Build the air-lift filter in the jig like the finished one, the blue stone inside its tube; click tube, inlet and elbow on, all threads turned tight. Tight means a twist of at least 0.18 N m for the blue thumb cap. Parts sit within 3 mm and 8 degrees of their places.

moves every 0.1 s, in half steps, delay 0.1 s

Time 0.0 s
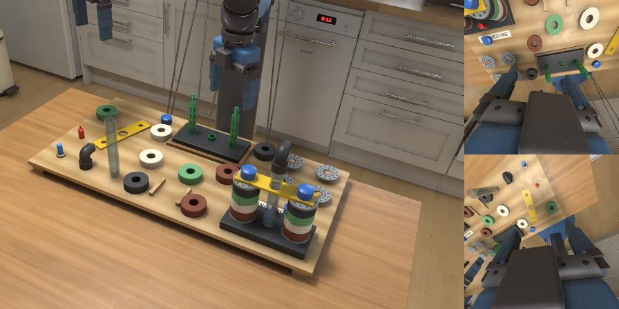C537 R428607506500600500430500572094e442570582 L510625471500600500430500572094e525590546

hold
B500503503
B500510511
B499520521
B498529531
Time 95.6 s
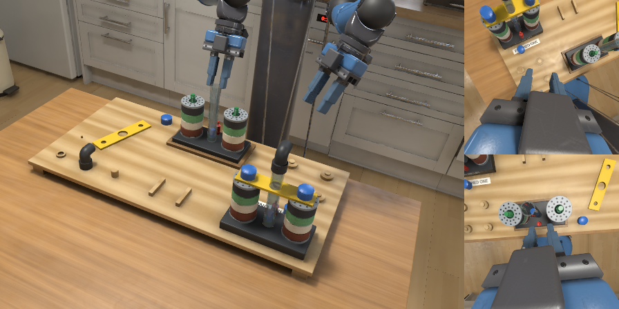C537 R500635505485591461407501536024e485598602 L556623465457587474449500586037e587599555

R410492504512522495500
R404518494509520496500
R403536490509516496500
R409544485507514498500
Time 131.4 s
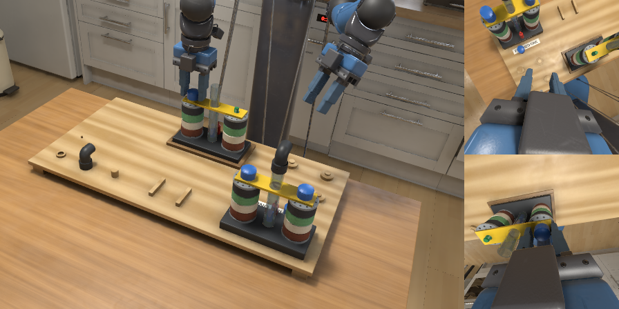C537 R488642499500600500405500531039e488598578 L556624465457587475449500586037e587599555

R500498500500392500500
R500500500500392500500
R500500500500392500500
R500500500500392500500
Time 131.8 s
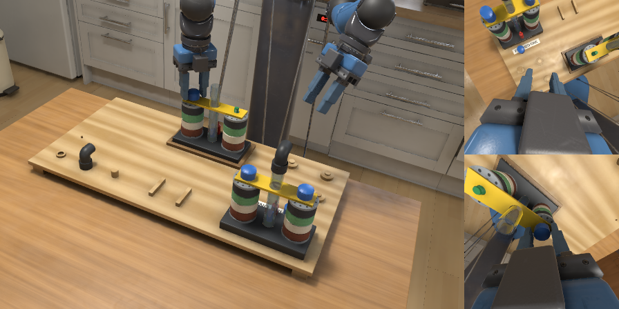C537 R488642500500600500413500451039e488598578 L556623465457587474449500586037e587599555

R500500500500392500500
R500500500500392500500
R500500500500392500500
R500498500500392500500
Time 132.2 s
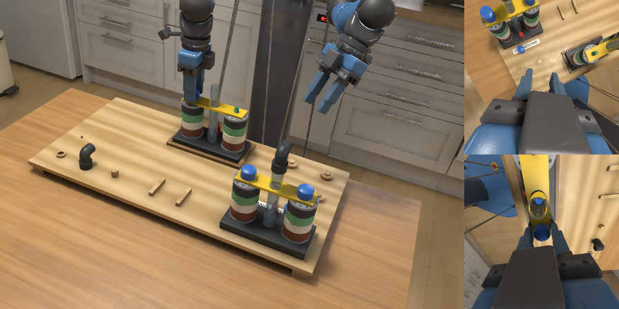C537 R488642499500600500477500403039e488598578 L556624465457587474449500586037e587599555

R500498500500392500500
R500500500500392500500
R499500502500392500500
R499500502500392500500
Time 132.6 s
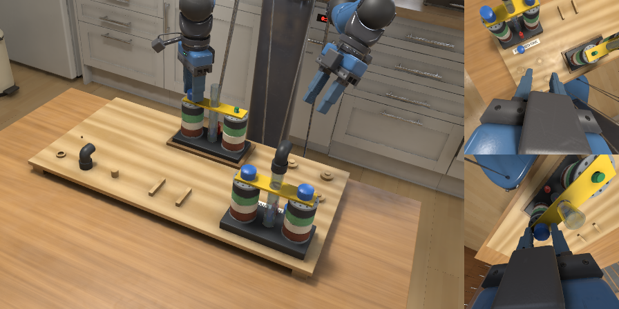C537 R488642499500600500556500417039e488598578 L556624465457587474449500586037e587599555

R500500500500398500487
R500500500500430500500
R500498500500466500500
R500500500500486500500
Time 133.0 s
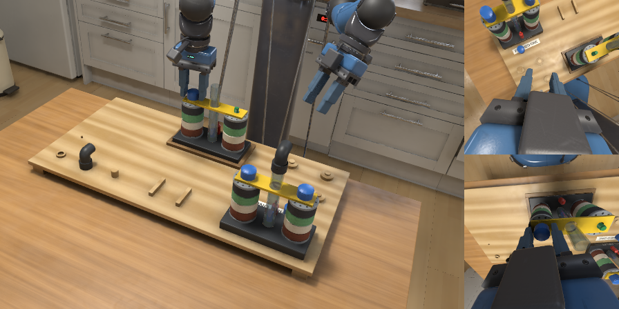C537 R488642499500600500596500473039e488598578 L556623465457587474449500586037e587599555

R500500500
hold
hold
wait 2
R500500500500546500500
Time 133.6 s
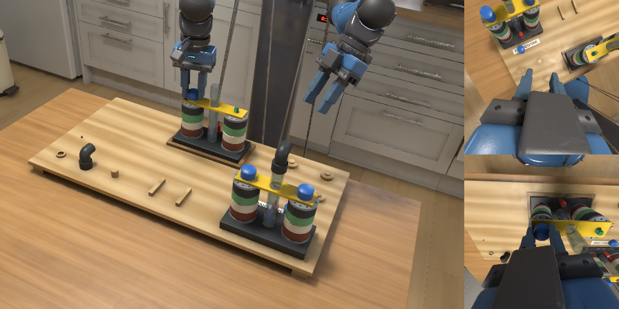C537 R488642499500600500598500479030e488598578 L556624465457587474449500586037e587599555

R500500500500592500500
R500500500500608500500
R500500500500608500500
R500500500500608500500
